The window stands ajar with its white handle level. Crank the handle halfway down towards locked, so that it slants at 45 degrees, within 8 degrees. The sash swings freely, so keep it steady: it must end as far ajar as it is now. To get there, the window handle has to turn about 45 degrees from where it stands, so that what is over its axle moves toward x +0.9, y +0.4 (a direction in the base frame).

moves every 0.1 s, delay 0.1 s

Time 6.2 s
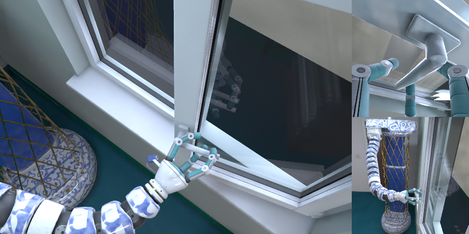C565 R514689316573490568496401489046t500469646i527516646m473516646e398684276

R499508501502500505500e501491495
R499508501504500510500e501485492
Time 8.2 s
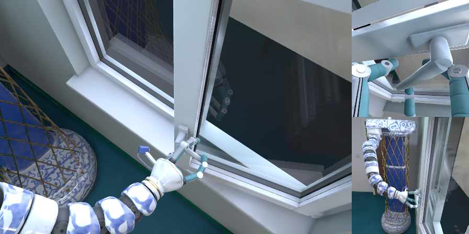C565 R510701317568524570562430464046t500469646i527516646m473513647e407646272

Rm499490498
hold
Rt500499500i501501500m498491498
R499499502t500497500i503502500m496493498
R502497501501500502500t500499500i501501500m497493498
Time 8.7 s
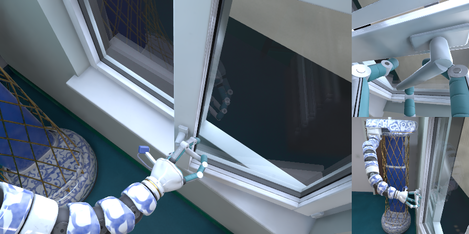C565 R510701317568524570562430464047t500468646i527516646m472514647e407646272

R503495499t500495500i505502500m492496498
R503495498501500502500t500499500i501500500m495496499
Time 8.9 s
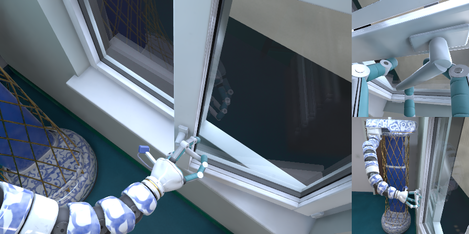C565 R510701318567524570563431464049t500467646i529517646m471512646e408646273

R501496495t500494500i506503500m488501500
R498497491t500498500i501501500m493502501
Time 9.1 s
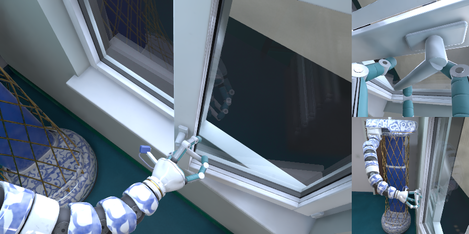C565 R511700317567524570563432464054t500464646i531518647m468510645e408645272

R494498485t500493500i506504500m491508501
R490498478t500498500i502501500m502508501
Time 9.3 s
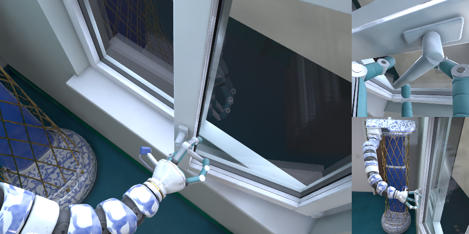C565 R511700315567525570563432463061t500462646i533519647m462512646e408645271

R485497470t500493500i507504500m499510501
R481496462t500498500i502501500m502504500
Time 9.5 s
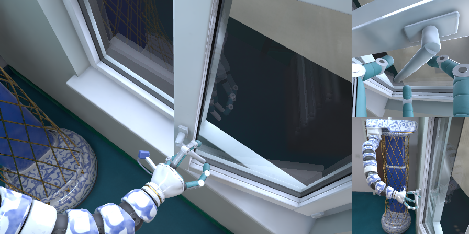C565 R509700311567525570563432463067t500459646i535520647m461518646e406644268

R476495458t500492500i507504500m495505500
R473494457t500499500i501501500m499501500
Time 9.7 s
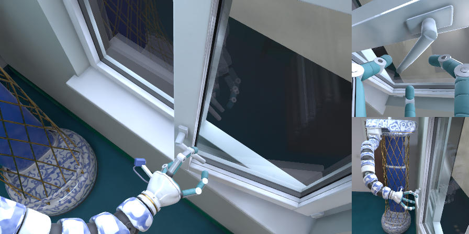C565 R506699305567525570563432463071t500456646i538522647m462521646e404642263

R475494464t500492500i507504500m494504500
R479495472e485494475
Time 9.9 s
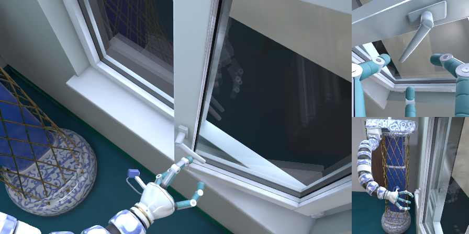C565 R502698298567524570563432463077t500453647i540523647m459523646e401640258

R486496482t500495500e488499482
R492497491e492502489
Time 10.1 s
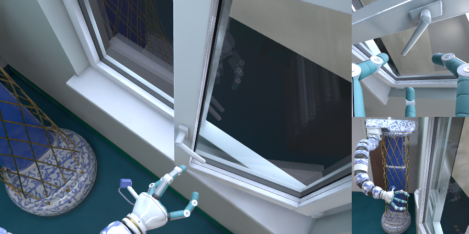C565 R499698293567525570563432463086t500448647i544526647m456525646e399639255

Rm499501500
hold
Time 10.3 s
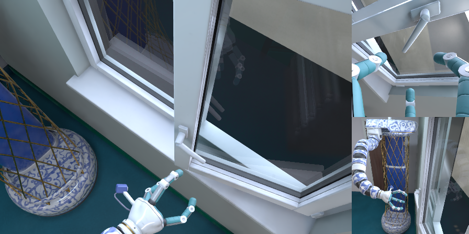C565 R498697291567525570563432463088t500448647i545526647m455526646e399639254

hold
hold
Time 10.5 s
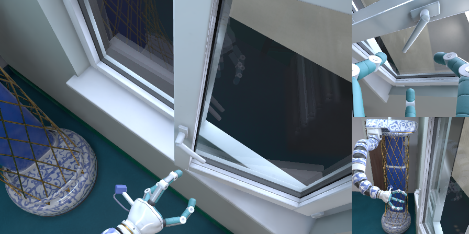C565 R498697291567525570564432463088t500448647i545526647m455526646e398639254

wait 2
R499499502
R499499503
hold
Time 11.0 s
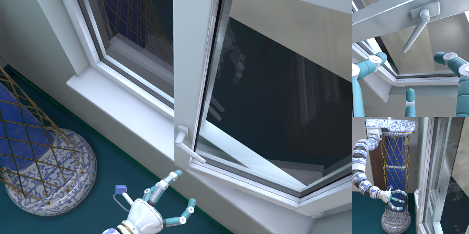C565 R497697291567525570564432463088t500448647i545526647m455526646e398639254

hold
hold
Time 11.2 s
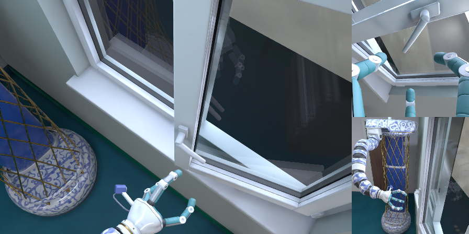C565 R497697291567525570564432463088t500448647i545526647m455526646e398639254

hold
hold
